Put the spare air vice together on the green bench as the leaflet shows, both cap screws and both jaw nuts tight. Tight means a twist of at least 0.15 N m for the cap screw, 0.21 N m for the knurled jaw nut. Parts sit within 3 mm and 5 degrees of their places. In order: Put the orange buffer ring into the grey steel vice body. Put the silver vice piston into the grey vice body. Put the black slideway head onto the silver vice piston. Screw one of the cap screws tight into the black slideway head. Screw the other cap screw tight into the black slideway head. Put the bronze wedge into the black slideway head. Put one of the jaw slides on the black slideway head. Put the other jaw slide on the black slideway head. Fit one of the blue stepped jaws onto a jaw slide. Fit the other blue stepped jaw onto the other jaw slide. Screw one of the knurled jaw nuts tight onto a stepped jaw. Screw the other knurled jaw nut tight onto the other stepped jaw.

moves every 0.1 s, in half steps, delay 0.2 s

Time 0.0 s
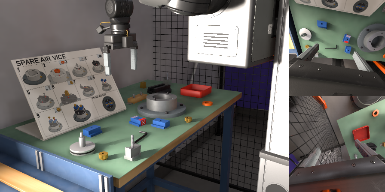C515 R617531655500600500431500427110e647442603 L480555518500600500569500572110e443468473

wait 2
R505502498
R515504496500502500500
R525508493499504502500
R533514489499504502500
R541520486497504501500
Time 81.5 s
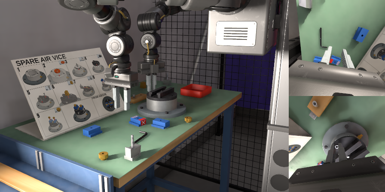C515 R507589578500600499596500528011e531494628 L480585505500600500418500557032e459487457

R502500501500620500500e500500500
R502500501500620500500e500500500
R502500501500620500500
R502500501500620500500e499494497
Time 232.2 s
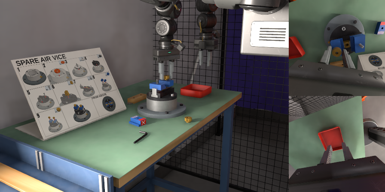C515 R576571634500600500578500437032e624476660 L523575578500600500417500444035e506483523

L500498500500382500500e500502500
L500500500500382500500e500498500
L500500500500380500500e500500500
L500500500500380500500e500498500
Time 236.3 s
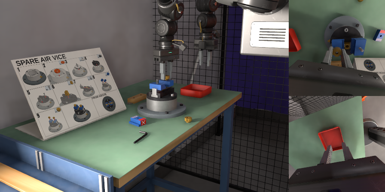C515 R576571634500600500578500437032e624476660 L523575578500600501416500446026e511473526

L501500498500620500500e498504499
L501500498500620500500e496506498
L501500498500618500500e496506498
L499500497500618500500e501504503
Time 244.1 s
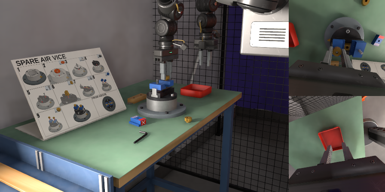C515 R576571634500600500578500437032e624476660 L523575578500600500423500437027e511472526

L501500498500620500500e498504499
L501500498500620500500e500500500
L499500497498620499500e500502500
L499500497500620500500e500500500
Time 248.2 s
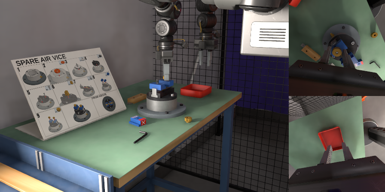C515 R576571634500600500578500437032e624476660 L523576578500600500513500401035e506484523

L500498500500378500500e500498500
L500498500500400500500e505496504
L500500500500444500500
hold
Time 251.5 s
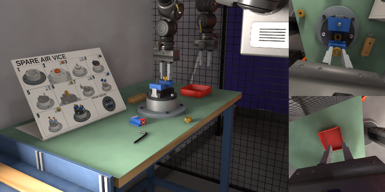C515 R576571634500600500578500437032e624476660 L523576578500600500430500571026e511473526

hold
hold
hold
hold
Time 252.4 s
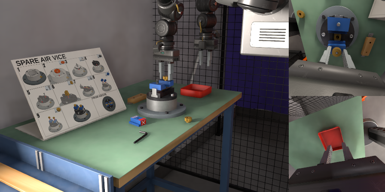C515 R576571634500600500578500437032e624476660 L523576578500600500429500570036e511473526

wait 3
L502468495500488500500
L507440484500470500511
L521440452500440500500
L536470418500414500500
L544500395500396500500
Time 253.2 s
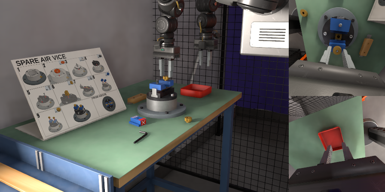C515 R576572634500600500578500437032e624476660 L524570577500600500423500564035e510470524

L544518391500392500500e452526450
L546530391500394500500e462532461
L548534392500394500500e470536469
L548544397500392500500e475548478
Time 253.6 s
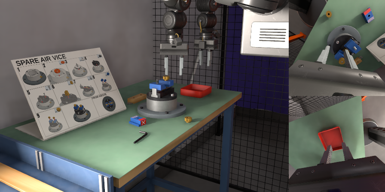C515 R576571634500600500578500437032e624476660 L531568559500600500400500507046e501471514

L541556407499392497500e482558486
L532578429499394497500
L522596451499396497500
L511598474500406500500
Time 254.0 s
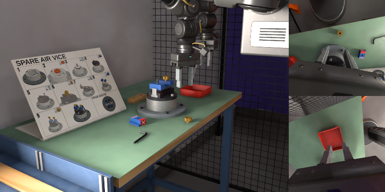C515 R576571634500600500578500437032e624476660 L540576540499600500420500440046e495479509

L505588489500418500500
L501568498500438500500
L501550498500456500500
L500526500499476502500
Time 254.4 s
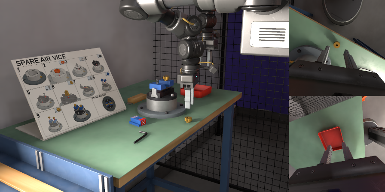C515 R576571634500600500578500437032e624476660 L542594533500600500471500404046e494497509

hold
hold
L500500500
hold
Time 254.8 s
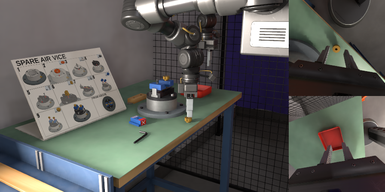C515 R576571634500600500578500437032e624476660 L543601533500600500492500400046e495504508

hold
hold
hold
hold
L497514501501500498500
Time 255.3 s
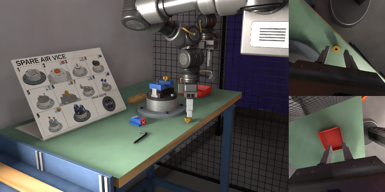C515 R576571634500600500578500437032e624476660 L543601533500600500491499400046e495504508

L493526501
L494532499
L496528498
L500520500
L500512500502500501500
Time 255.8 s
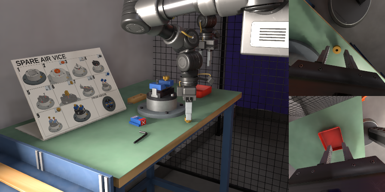C515 R576571634500600500578500437032e624476660 L542605533500600500491500400046e495507507

hold
hold
hold
L500500500500500500466
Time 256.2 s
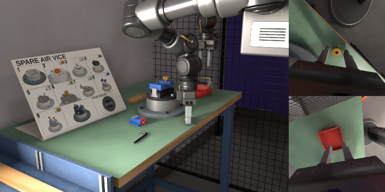C515 R576571634500600500578500437032e624476660 L542608533500600500491500400046e495509506

hold
hold
hold
hold
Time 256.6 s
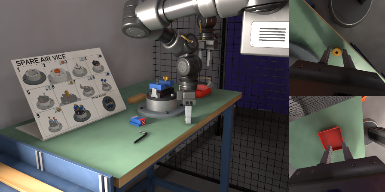C515 R576571634500600500578500437032e624476660 L542608533500600501491501400029e495509506

hold
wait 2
L500468500500484500500e496470505
L500434500500464500500e491446505
L499402502500438500500e488422503
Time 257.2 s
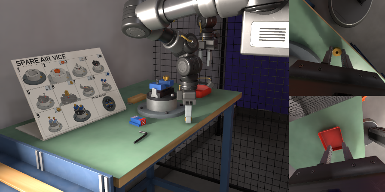C515 R576571634500600500578500437032e624476660 L542608533500600500492500400027e495509506

L499394502498416499500e489416500
Re500500500 L489390510498404499500e496396500
L476392524500398500500e501378498
L460408541500400500500e500396489
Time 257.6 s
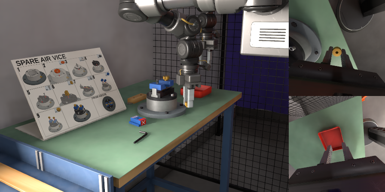C515 R576571634500600500578500437032e624476660 L541589534500600501535501406027e493497507

L445422559500398500500e500424485
L433444571501398498500e501454487
L427460577500400500500e502476496
L424470578500402500500e508486508
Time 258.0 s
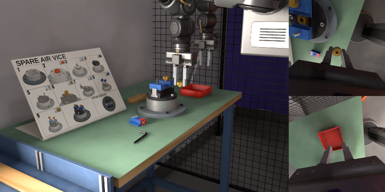C515 R576571634500600500578500437032e624476660 L533572542500600500586501450027e493477505

L427474577500404500500e514482517
L434482569502414501500e518482523
L445492559501428503500e517494525
L462510540501444503500
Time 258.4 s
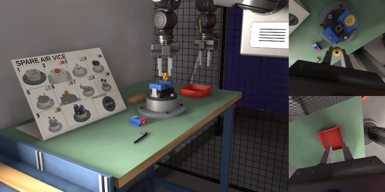C515 R576571634500600500578500437032e624476660 L520567555500600500600500505027e495473506

L476520524500460500500
L489518510500478500500
hold
hold
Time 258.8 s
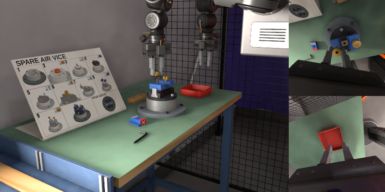C515 R576571634500600500578500437032e624476660 L512568565500600500589500546027e497474510

hold
hold
hold
hold
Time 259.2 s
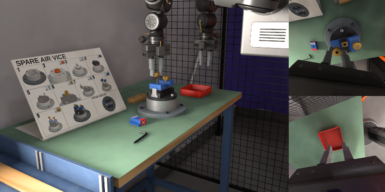C515 R576571634500600500578500437032e624476660 L512569565499600500588501548027e497475511

hold
hold
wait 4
L504502491
L506504485
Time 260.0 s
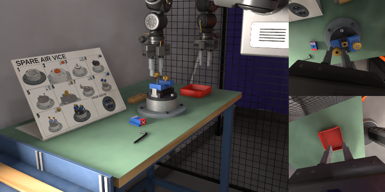C515 R576571634500600500578500437032e624476660 L512569565499600500588501548027e497475511

L507508484
L505508489
hold
hold
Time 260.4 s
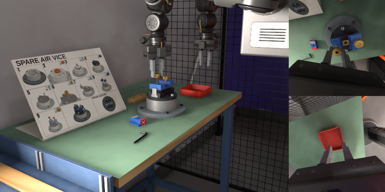C515 R576571634500600500578500437032e624476660 L513570563499600500588501548027e496476510

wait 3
L501500498
L501502498
L501504498
L500508500
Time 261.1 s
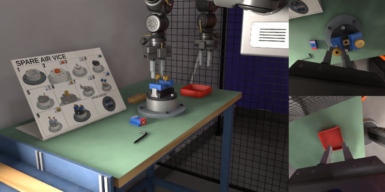C515 R576571634500600500578500437032e624476660 L513570562499600500588501548027e496477509

L500510500
L500512500
L501512498
L501510498
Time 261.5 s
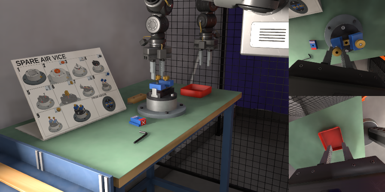C515 R576571634500600500578500437032e624476660 L513572562499600500588501548027e496478510

L500510500
L500510500
L500508500
L501504498
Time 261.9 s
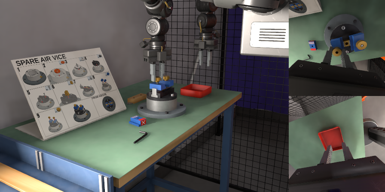C515 R576571634500600500578500437032e624476660 L513574562499600500588501548027e496479510

hold
hold
L500500500
hold
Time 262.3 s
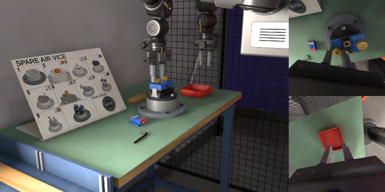C515 R576571634500600500578500437032e624476660 L513574562499600500588501548027e496480510

hold
hold
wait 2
L501500498500544500500
L501500498500588500500
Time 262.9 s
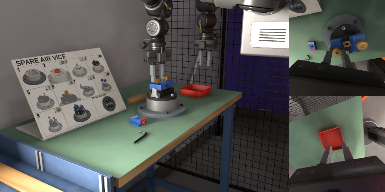C515 R576571634500600500578500437032e624476660 L513574562500600500588501548027e496480510

L501500498500614500500e508474506
L501500498500616500500
L503500499500618500500
L503500499500618500500e510474507
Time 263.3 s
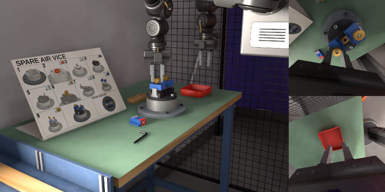C515 R576571634500600500578500437032e624476660 L513574562500600500600500495027e496477510

L503500499500620500500
L503500499500618500500e515472511
L503500499498618499500
L503500499498618499500
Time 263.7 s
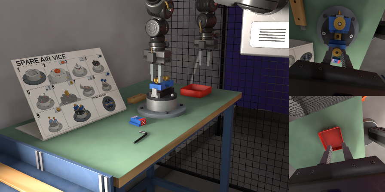C515 R576571634500600500578500437032e624476660 L513574562499600501567501425027e498472512

L503500499499618497500
L503500497499618497500e507490505
L503500497500618500500e502498501
L503500497500616500500e500500500
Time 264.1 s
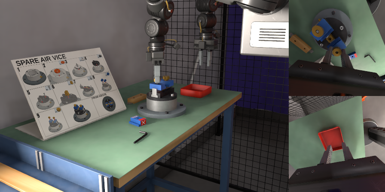C515 R576571634500600500578500437032e624476660 L513575563500600501494501400027e501467513

L503500497498618499500e501504503
L502500496498620499500
L502500496498618499500e500502500
L502500496498618499500
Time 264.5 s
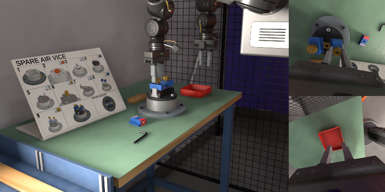C515 R576571634500600500578500437032e624476660 L513575563500600500426500433027e501467514

L502500496498618499500e498504499
L502500496498618499500
L502500496499618497500e496504498
L502500496499618497500e498502499
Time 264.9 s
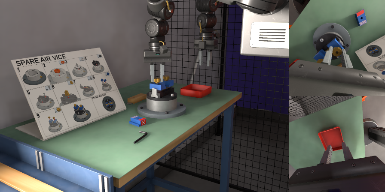C515 R576571634500600500578500437032e624476660 L513575563500600500400500506027e502466514

L502500496498616499500e495510498
L502500496500618500500
L502500496498618499500e498504499
L501500498498618499500
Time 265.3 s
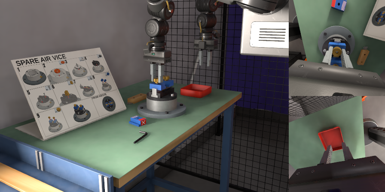C515 R576572634500600500578500437032e624476660 L513575562499600500434500575027e502467514

L501502498498618499500
L501500498499610497500
L501500498500574500500
hold
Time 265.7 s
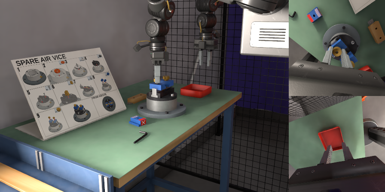C515 R576571634500600500578500437032e624476660 L513575562499600500506500600027e503466515

hold
L501500498
L501500498498500499500
hold
hold
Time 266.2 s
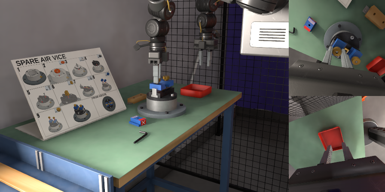C515 R576571634500600500578500437032e624476660 L513575562499600500529500596027e504464516

hold
L501500498500500500510
L501500498500500500508
hold
hold
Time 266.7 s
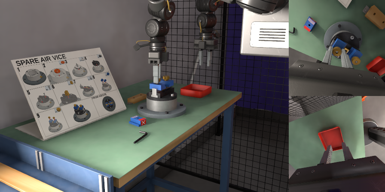C515 R576571634500600500578500437032e624476660 L513575562499600500529500596027e504464516

hold
hold
L500498500500476500500
L500498500500434500500
L500500500500398500500
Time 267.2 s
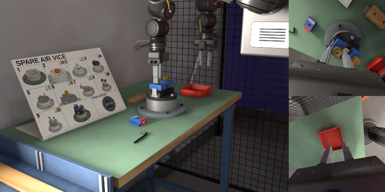C515 R576571634500600500578500437032e624476660 L513575562499600500528501596035e504464516

L500500500500382500500
L501500498500380500500
L500500500500380500500
L500500500500380500500
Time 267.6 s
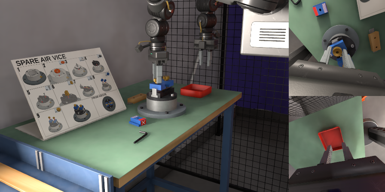C515 R576571634500600500578500437032e624476660 L513575562500600499464501593035e501468514

L500500500500380500500
L500500500502380501500e489522491
L500500500502380501500
L500500500500382500500
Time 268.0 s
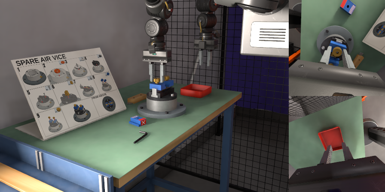C515 R576571634500600500578500437032e624476660 L513575562501600499408501539035e498474511

L501500498500382500500
L501500498500380500500
L500500500500380500500
L500500500500380500500e498508499
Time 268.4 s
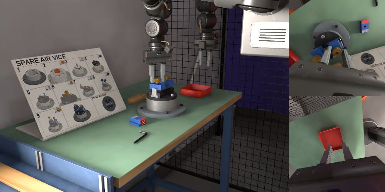C515 R576571634500600500578500437032e624476660 L513575562501600500408501461035e496478510

L500500500500382500500
L502498501500382500500e505488504
L502500501500380500500
L500498500500378500500e503496503
